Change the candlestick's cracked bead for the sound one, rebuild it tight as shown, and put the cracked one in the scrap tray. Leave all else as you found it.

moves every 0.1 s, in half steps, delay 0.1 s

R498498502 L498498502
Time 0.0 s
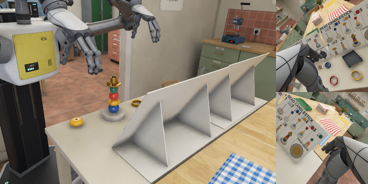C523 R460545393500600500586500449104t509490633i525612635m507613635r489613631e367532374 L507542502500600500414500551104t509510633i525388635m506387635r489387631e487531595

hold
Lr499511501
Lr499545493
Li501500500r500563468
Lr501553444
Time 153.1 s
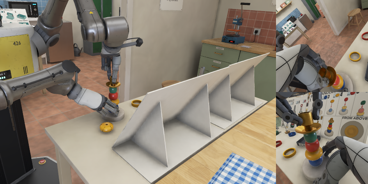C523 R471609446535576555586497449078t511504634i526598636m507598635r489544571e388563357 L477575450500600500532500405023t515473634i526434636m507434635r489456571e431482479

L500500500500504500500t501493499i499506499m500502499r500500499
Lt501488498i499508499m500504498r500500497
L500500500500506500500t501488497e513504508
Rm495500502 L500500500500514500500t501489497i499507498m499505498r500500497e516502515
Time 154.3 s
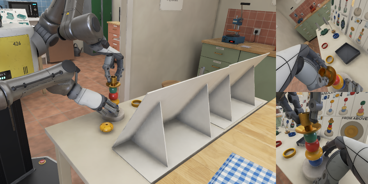C523 R471609446535576555586497449078t511504634i526598636m507598635r489544571e388563357 L478575450500600501428501431020t515471634i525435636m506435635r489455562e435473501

L500500500498606502500t500486496e585546640
R498514502m496499501 L500498500498604502500t500486497r500498499
L498498500498604502500t500486497
L496500499498606502500t500486496
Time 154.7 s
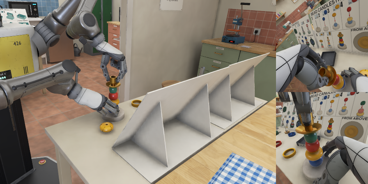C523 R471609446535576554586497449077t511504634i526598636m506598635r489544571e388563357 L478575450500600501401500511020t515471634i526435636m506435635r489453560e452483534

L496500499498606502500t500486496e538568616
L498500500498606502500t500486496
L498498500498596502500t500487496
L498498500498584502500t500487496
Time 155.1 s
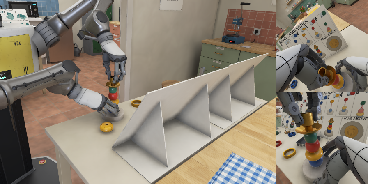C523 R471609446535576554586497449077t511504634i526598636m506598635r489544571e388563357 L478575449501600501437499578020t515470634i526435636m506435635r489453560e457493554

L498500500498576502500t500487497e506514515
Rm497500502 L498500500500574502500t500486497e524540512
L498500500500574502500t500486497e545574511
L498500500500578502500t500486496e554594503
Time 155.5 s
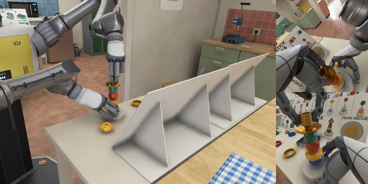C523 R471609446535576554586497449077t511504634i526598636m507598635r489544571e388563357 L478575449501600501490499599020t515471634i526435636m506435635r489453560e462502558

Rm496500501 L498500502502590502500t500486496
L498500502502600502500t499486496
L496500499502606502500t499487497
L498500502502606502500t499487497
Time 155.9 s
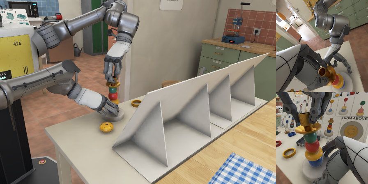C523 R471609446535576554586497449077t511504634i526598636m507597635r489544571e388563357 L477575449501600500546499589020t515470634i526434636m506435635r489453560e469514554

L498500502502606502500t499487496e533540400
L498500502502606500500t499486496
L498500502504606499500t499486496e514522393
L500500502504606499500t499486496e503506393
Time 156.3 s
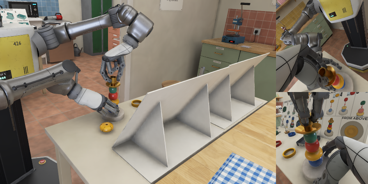C523 R471609446535576554586497449077t511504634i526598636m507597635r489544571e388563357 L477575450500600498598500520020t515471634i526435636m506435635r489453560e477525531

L500498502504606499500t499486496
L500498502504604499500t499486496e492500412
L500500502505606497500t499486496e478464421
Rm495501502 L500498502505594497500t499486496e466432436
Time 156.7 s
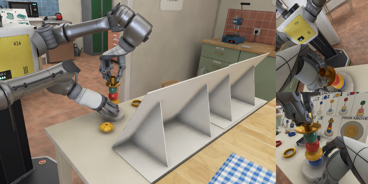C523 R471609446535576554586497449077t511504634i526598636m507597635r489544571e388563357 L477575450499600498584500445020t515471634i526435635m506435635r489453560e475522514

L500498500505554497500t499486497
Lt499486497
L502498502t499485497
Rm495501501 Lt499485496
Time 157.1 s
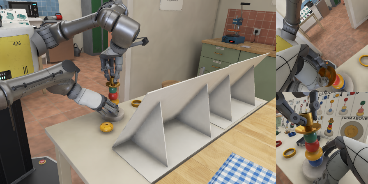C523 R471609446535576554586497449077t511504634i526598636m507598636r489544571e388563357 L477575450499600500561500420020t515471634i526435635m506435635r489453560e472516510

Lt499485496
Lt499487497i498508498m500505498
L500498500t499494499i499504499m500502499e495494491
L502498498500496500500t500501500i500500499m500500499e493488491
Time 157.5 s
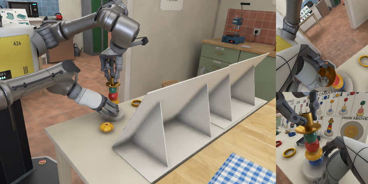C523 R471609446535576554586497449077t511504634i526598636m507598636r489544571e388563357 L477575450500600500561500420020t515471634i526435636m506435635r489453560e472515510

Rm495501501 L502500498500492500500i500499500m500499500e493488491
L500500498500490500500t500501500e493488493
L500498500500462498500t500501500i500499500m500500499e497490506
L500500500500426498500t500502500m500499500
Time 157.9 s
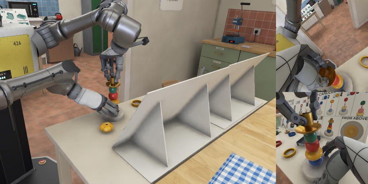C523 R471609446535576554586497449078t511504634i526598636m507598635r489544571e388563357 L477575450500600500567500426023t515472634i527433636m506433635r489453560e470512510

L500500500498404500500t499505500i500494499m500494500r500501502
Rm495500501 L502498502498396502500i499490499m500491500r500502505
L502498502498394502500t500502500i499492500r500501506
L500500502498396502500t500499500i499497500m500497500r500501506e513524595
